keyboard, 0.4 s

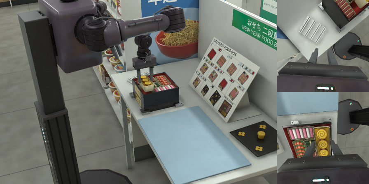R -15 823 1564, 0 100 0, -95 0 -31, 52. L -163 803 1834, 29 95 -15, -45 0 -89, 31. Base. Camera 980, -3 50 87, 100 6 0

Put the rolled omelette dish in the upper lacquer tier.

R> f25 x1
